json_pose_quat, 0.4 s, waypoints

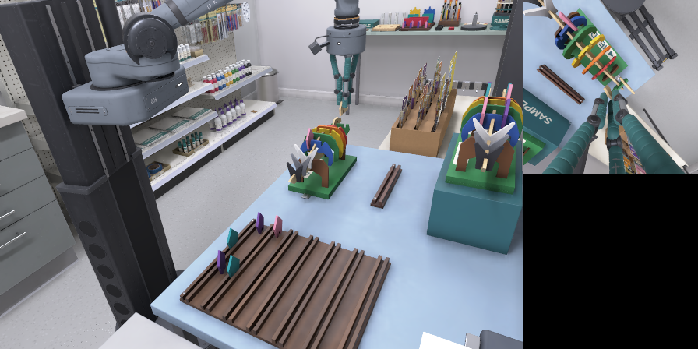R 589 250 992, -1 1 -100, -97 24 1, 11. Base. Camera 696 -759 1342, -31 81 -49, 95 30 -9
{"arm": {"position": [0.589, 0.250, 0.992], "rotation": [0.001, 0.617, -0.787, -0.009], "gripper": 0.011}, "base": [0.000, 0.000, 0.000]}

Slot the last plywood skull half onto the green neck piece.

{"arm": {"position": [0.594, 0.273, 0.962], "rotation": [-0.006, 0.616, -0.787, -0.009], "gripper": 0.000}}
